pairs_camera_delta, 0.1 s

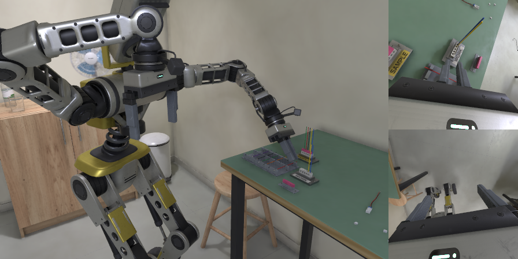R -85 -11 666, 3 94 35, -57 30 -76, 110. L 341 96 1070, 38 89 -24, -67 8 -73, 16. Base. Camera 534, -3 -94 -35

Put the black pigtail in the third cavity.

R: position x=+0 y=+0 z=+0 | L: position x=-8 y=-2 z=+9 rotation rx=+1.5 ry=-7.8 rz=+5.0 | base forward=+0 left=+0 turn_left=+0.0
